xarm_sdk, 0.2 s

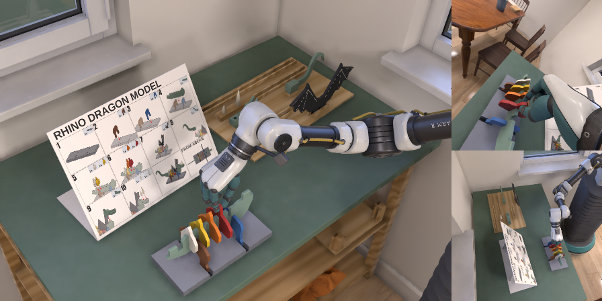R 541 -452 152, 6 3 -100, 98 20 7, 1, tips 15 34 124, 16 56 126, 7 44 71, -10 41 63, -21 39 57. Base. Camera 928 301 1152, -34 -64 -70, -90 44 3
arm.set_servo_cartesian([540.5, -451.9, 151.7, 176.1, -1.1, 101.7])
arm.set_gripper_position(8)
arm.move_thumb(14.8, 34.0, 124.4)
arm.move_index(16.0, 55.6, 126.3)
arm.move_middle(6.6, 44.0, 70.7)
arm.move_ring(-10.0, 40.9, 62.6)
arm.move_little(-21.0, 39.3, 56.5)
base.move(0.0, 0.0, 0.0)

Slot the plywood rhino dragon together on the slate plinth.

arm.set_gripper_position(53)
arm.move_thumb(14.9, 30.7, 124.3)
arm.move_index(16.0, 59.4, 126.1)
arm.move_middle(6.6, 44.0, 71.1)
arm.move_ring(-10.2, 40.6, 62.6)
arm.move_little(-20.6, 39.3, 56.3)
base.move(0.0, 0.1, 0.0)
